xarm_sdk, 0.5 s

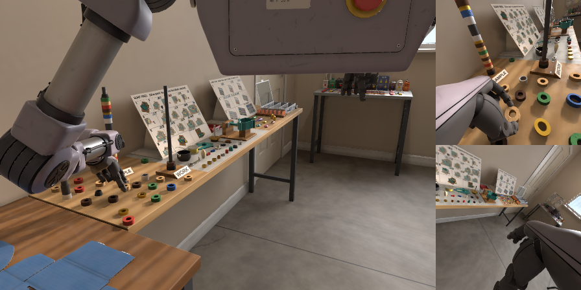R 465 -290 305, 0 0 -100, 100 0 0, 96, tips 15 -12 123, 26 105 124, 5 106 125, -16 106 122, -40 102 103. L 431 431 33, 9 -36 -93, -94 -35 4, 14, tips 14 -25 124, 22 -65 125, 5 -44 69, -11 -40 61, -27 -38 55. Base. Camera -471 116 445, 95 1 -30, 0 -100 -2
right.set_servo_cartesian([464.5, -290.0, 304.7, -180.0, -0.1, 90.1])
right.set_gripper_position(850)
right.move_thumb(15.0, -12.0, 123.1)
right.move_index(25.9, 105.4, 124.4)
right.move_middle(5.0, 106.3, 125.3)
right.move_ring(-16.1, 106.2, 121.7)
right.move_little(-39.7, 102.0, 103.2)
left.set_servo_cartesian([430.8, 431.0, 33.3, 177.5, -21.7, -68.7])
left.set_gripper_position(125)
left.move_thumb(13.8, -25.4, 124.1)
left.move_index(22.1, -65.1, 125.3)
left.move_middle(5.0, -43.8, 68.9)
left.move_ring(-11.4, -40.2, 61.1)
left.move_little(-27.2, -37.9, 55.3)
base.move(0.0, 0.0, 0.0)

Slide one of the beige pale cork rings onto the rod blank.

right.set_servo_cartesian([464.6, -289.9, 304.8, -180.0, 0.0, 90.1])
left.set_servo_cartesian([453.1, 416.5, 146.6, 177.4, -22.0, -71.0])
left.set_gripper_position(5)
left.move_thumb(16.1, -31.2, 123.2)
left.move_index(22.1, -59.7, 123.6)
left.move_middle(5.0, -44.8, 65.3)
left.move_ring(-11.4, -41.2, 58.5)
left.move_little(-27.2, -38.9, 53.3)
base.move(0.1, 0.0, 0.0)
